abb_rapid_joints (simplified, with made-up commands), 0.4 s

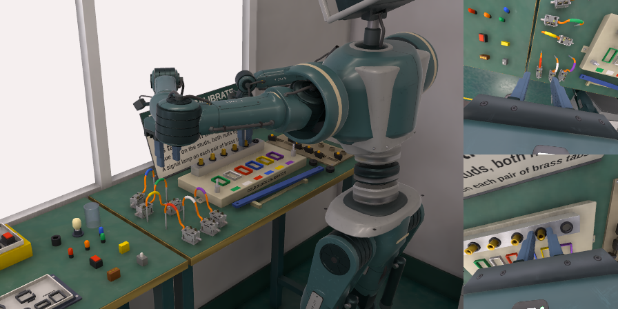R joints 72 21 -85 74 -106 84 -127, 529 -98 73, 0 0 -100, 0 -100 0, 24. L joints 117 79 -116 119 -86 88 -141, 370 361 214, 0 1 -100, 1 -100 -1, 42. Torso joints 496. Base. Camera -692 1211 849, 64 -65 -42, -71 -70 0
T_ROB_R: MoveAbsJ [72.3,21.1,-84.8,73.8,-105.8,84.2,-127.1], v10, fine, tool0;
T_ROB_R: g_MoveTo 24.1;
T_ROB_L: MoveAbsJ [116.9,78.8,-116.5,118.6,-86.0,88.0,-141.0], v10, fine, tool0;
T_ROB_L: g_MoveTo 41.9;
Set_torso [496.3];
Set_base [0.0,0.0,0.0];

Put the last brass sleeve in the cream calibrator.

T_ROB_R: MoveAbsJ [73.4,21.8,-84.4,75.2,-105.1,85.5,-126.6], v20, fine, tool0;
T_ROB_R: g_MoveTo 30.6;
T_ROB_L: MoveAbsJ [117.0,78.9,-116.5,118.7,-86.0,88.0,-141.0], v10, fine, tool0;
